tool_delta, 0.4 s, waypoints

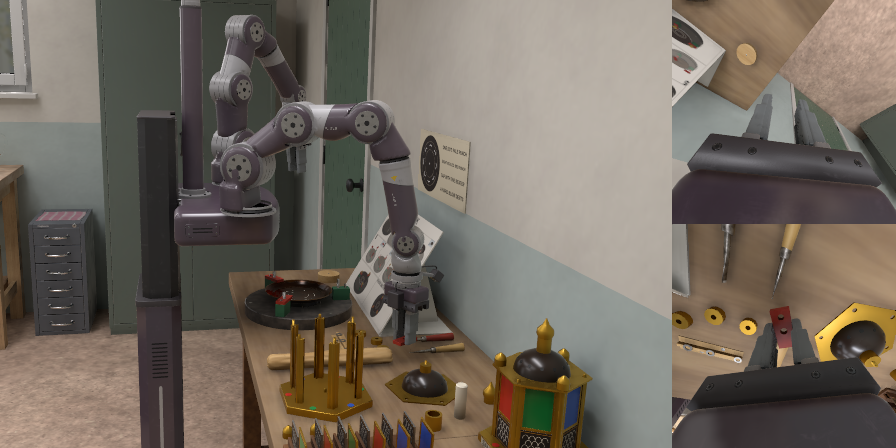R 172 593 1519, 1 100 0, 69 -1 -73, 24. L -113 311 2205, 7 100 7, -66 -1 75, 34. Base. Camera 1470, 1 22 98, 100 -3 0

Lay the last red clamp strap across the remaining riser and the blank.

R511460491501501428476 L500500500 B500500500
